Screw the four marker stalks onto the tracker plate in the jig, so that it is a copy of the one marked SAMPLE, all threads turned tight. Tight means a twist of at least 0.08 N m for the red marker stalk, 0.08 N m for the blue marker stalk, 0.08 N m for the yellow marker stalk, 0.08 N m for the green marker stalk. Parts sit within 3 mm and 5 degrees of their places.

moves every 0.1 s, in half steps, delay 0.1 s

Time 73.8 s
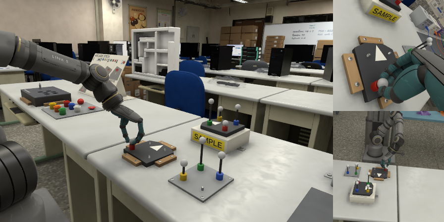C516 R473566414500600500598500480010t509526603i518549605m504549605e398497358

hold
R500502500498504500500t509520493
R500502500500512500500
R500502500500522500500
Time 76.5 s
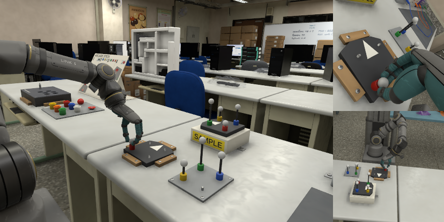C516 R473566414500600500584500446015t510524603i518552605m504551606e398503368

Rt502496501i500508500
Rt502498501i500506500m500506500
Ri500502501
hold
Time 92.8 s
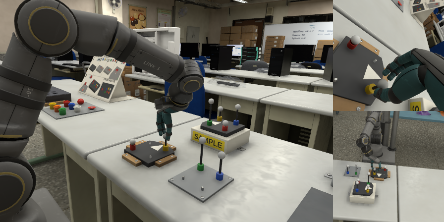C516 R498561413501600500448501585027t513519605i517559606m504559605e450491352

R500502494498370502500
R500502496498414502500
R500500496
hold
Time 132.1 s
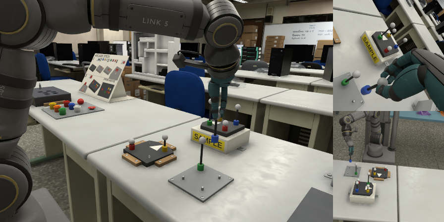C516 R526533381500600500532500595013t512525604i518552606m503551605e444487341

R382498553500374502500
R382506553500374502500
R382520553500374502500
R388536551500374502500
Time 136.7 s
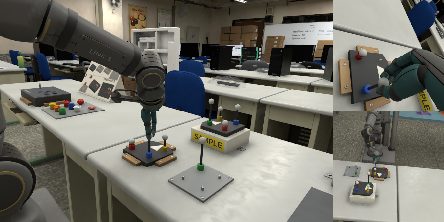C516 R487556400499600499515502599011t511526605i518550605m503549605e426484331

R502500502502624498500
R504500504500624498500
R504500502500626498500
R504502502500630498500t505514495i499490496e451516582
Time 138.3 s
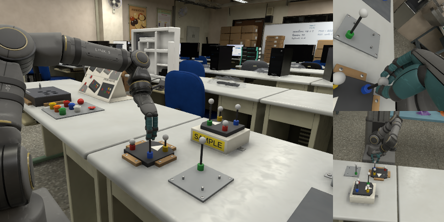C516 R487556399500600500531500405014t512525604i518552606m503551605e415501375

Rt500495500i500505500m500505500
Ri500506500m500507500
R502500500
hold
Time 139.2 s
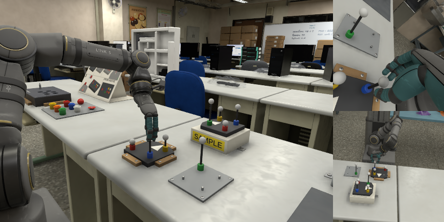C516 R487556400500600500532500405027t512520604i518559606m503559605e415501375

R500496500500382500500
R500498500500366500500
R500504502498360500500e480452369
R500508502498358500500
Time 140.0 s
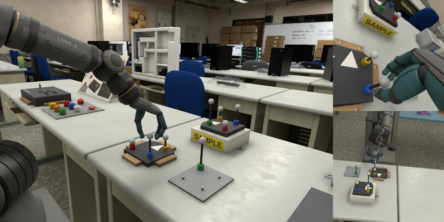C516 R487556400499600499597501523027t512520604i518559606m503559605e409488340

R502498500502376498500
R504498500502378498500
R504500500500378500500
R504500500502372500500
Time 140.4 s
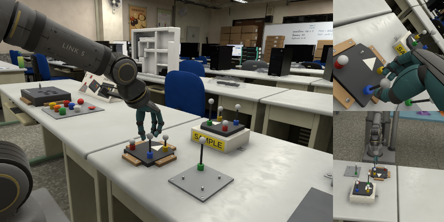C516 R486556400499600499558501582027t512520604i518559606m503559605e417486328

R502498500502364500500
R502496500504358500500
R502496500504354500500
R502496500504352500500
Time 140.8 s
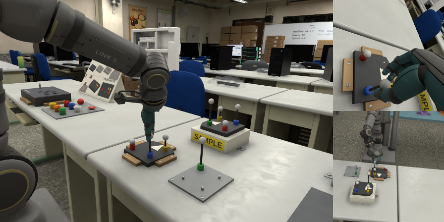C516 R486556400500600499484501599027t512520604i518559606m503559605e430485332

R502498498502352502500
R502498496500352502500
R502500496500358502500
R502500496500396502500
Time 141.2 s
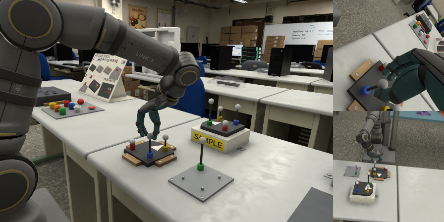C516 R487556400501600500416501554027t512520604i518559606m503559605e443488349

R502500498500442502500
hold
hold
hold
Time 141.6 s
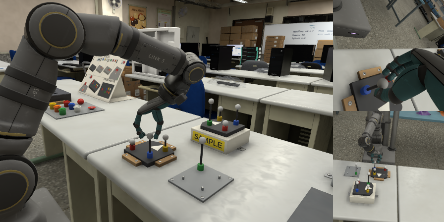C516 R487556400500600500402500521027t512520604i518559606m503559605e449492356

hold
R504496500t500502500i499498500
R508494500t501507499i499495499m500498500
Rt500506500i500494500m500495500
Ri500494500
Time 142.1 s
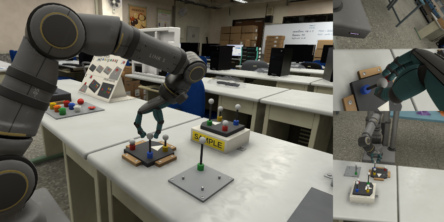C516 R487555400500600500402500521022t513523604i517557605m503558605e449492356

Rt500503500i500496500m500495500
Rt500501500i500494500m500495500
Rt500499500i500499500m500495500
Rm500495500
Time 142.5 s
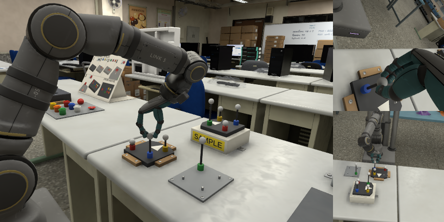C516 R488555400500600500402500521015t513525605i518553606m503552605e450492356

Rm500495500
Rt500501500i500497499m500499500
Rt501506499i500494499m500499499
Rt501511497i499492497m501498498
Ri499492498
R502500498498508500500m500496498
R502500500498546500500i500492498
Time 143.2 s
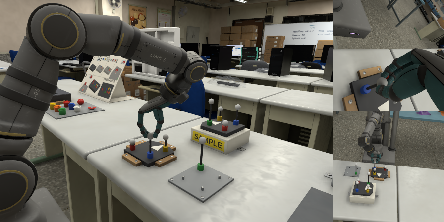C516 R488555400500600500402500521012t513526604i518551605m504549605e450492356

R502500500500590500500
R502500500500624500500
R500500498502640500500t502511497i499491497m501497499
R500500500502644500500t502512497i499490497
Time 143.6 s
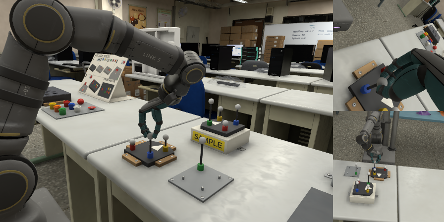C516 R488555400501600499418501558011t512526604i518551606m503548605e445489350

R500500498502646500500t502513496i499490496m501496499
R500500500500646502500
R500500498502644500500t503513496
R500500500502638500500e416506444
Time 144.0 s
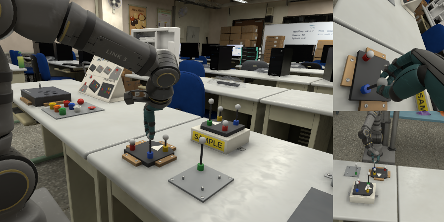C516 R488555400500600499488501599011t511526604i518550605m504548605e432485334

R500500500502630498500
R502500502502624498500e416510514
R502500502502622496500
R502500504500624498500
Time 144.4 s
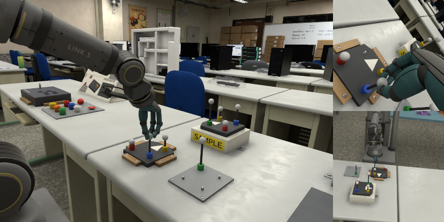C516 R487555399499600499560501580011t512526604i518550605m504548605e418486328

R502502504500630498500t504513496
R502502502498638498500
R504502500498642496500e500510596
R504500500498642496500e522512601
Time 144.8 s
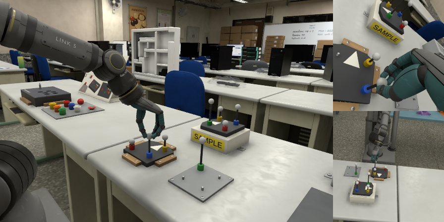C516 R487555400498600500598502519011t512526604i518550605m504548605e409488339

R504500502500638496500
R502500500500636498500
R502500500500638500500
R500504502498636502500t503511497i499492498m500497499
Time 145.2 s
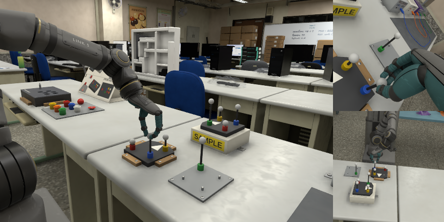C516 R488555399501600501582500443010t512526604i518550605m504548605e412491356

R500506502498602502500t501504499i500497499m500499499
Rt500499500i500501500m500501500
R500502502500522502500m500501500
Rt500498500i500501500m500502500
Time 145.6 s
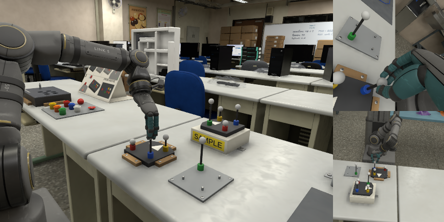C516 R488555399501600500533499406012t512525604i519551606m504549605e416500375

Rt500498500i500502500m500502500
Rt501495500i500506500m500506500
Rt501494500i499508499m500511500
Rt501497500i499506499
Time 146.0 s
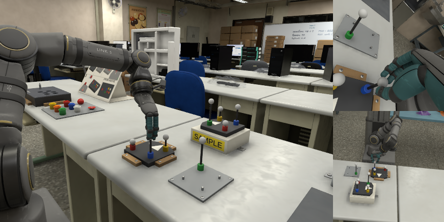C516 R488556400500600500530500405018t512523604i519554606m504552605e416501375

Ri499502500m500505500
R502500500500494500500
R502498500500458500500m500499500
R502498498500414500500m500499500e474450417
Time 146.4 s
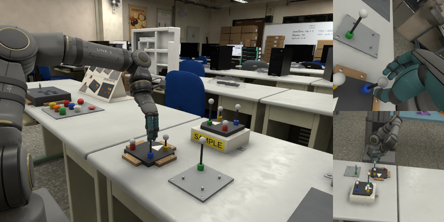C516 R488556400500600500531500405028t513519604i518559605m504560605e416501375

R500496498500378500500
R500500500500362500500e480436359
R500504502498358500500e478456367
R500506502498358500500
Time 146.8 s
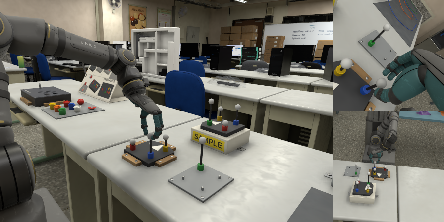C516 R488555400500600501578500438027t513519604i517559605m504559605e412491359

R498504502498358500500
R498502500500358500500
R500500500502362500500
R502498498502370500500
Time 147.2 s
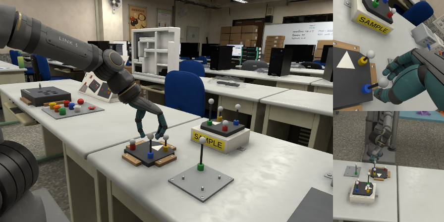C516 R487556400499600499599501515027t513519604i517559605m504559605e409488340

R504498498502374498500
R504500500500376498500
R506500500500374498500
R506500500502368500500
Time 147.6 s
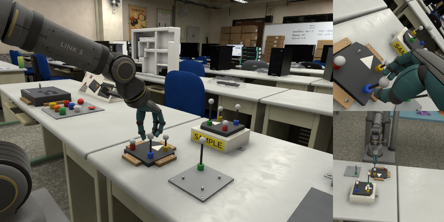C516 R487556400499600499563501578027t513519604i517559605m504559605e418486328

R504498500502360500500
R504496502504354500500
R504496502504352500500
R504496500502352502500
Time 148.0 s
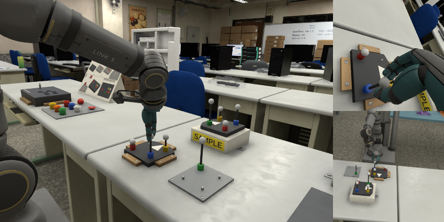C516 R487556399500600498490502600027t513519604i517559605m504559605e431485333

R502498500500354502500
R502500498500354502500
R502500498500364504500
R502500498500406504500
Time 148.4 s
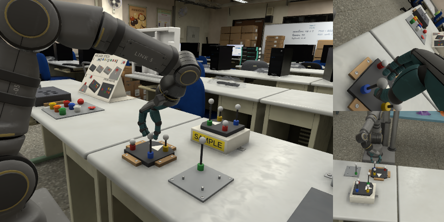C516 R488556400502600500419501559027t513519604i517559605m504559605e444489350

R502498498498450502500
hold
hold
R500500500
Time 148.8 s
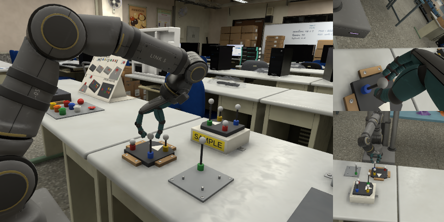C516 R488555399500600500402500521027t513519604i517559605m504559605e450492356

Ri500499500
Rt500501500
R504500500t500505499i500496499m500498499
Rt500502500i500497500m500497500
Rt500504500i500495500m500495500
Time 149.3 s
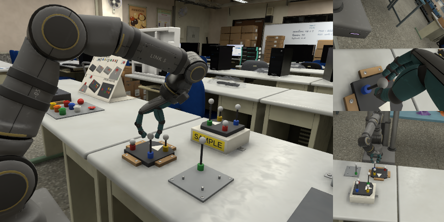C516 R488556400500600499402500521023t513522604i517557605m504559605e450493356

hold
Rt500503500i500495500m500495500
Rt500503500i500499500m500495500
Rt500503500m500495500
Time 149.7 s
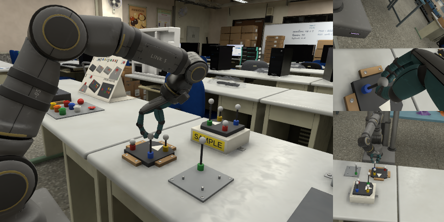C516 R488556400500600499402500521016t513524604i518553606m504553605e450493356

Rt500503500m500495500
Rt500501500i500497499m500499500
Rt500505499i500493499m500499499
Rt501510497i500491497m500497498
R502500500502528500500
R502500500502574500500i499492498m500496499
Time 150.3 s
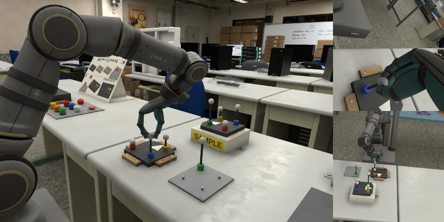C516 R488556400500600499402500522012t513526604i518552605m503551605e450493356

R500498500500614500500
R500498500500636500500i499492498
R500498500502644502500i500491497
R502500500502644502500t501511497m500497498
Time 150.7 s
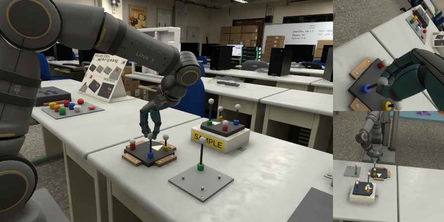C516 R488556400501600499433501575012t513526604i518552606m503550605e443488348

R502500500502644502500t501512496i499490497m500496498
R500500500500644500500t502513496
R500498500502642500500
R502498502502634498500e416506463
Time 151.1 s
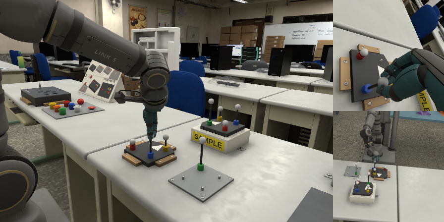C516 R488556399499600498511502599011t512527604i518551606m503549605e430485332

R502498502502626498500
R502498502502622498500
R502500502502622498500
R504500504500628498500e439512573
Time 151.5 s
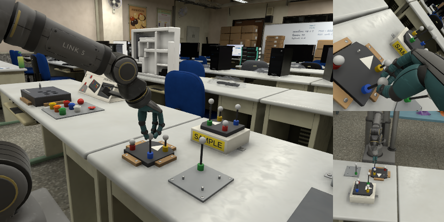C516 R488556399499600500574501567011t512526604i518551606m503549605e417486329

R504500502498634498500
R504500502498638498500
R504500502498636498500e524504587
R504498500500630496500
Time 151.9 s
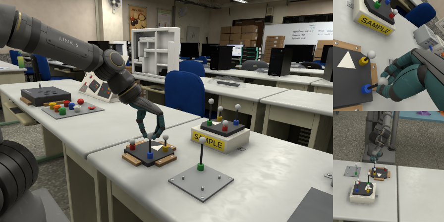C516 R488556400499600500600501498011t512526604i518551606m503549605e409488341

R504498500500624498500e526520601
R504498500500622498500
R502500500500628500500
R502504500500626502500t502510497i500493497m501497499
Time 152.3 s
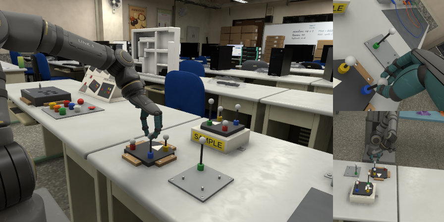C516 R488555400501600500573500432011t512526604i518551606m503549605e413491357

R500504502500594502500t501503499i500498499m500499500
Rt500499500i500501500m500501500
R500500502500520502500i500502500m500501500
Rt501498500i500502500m500502499
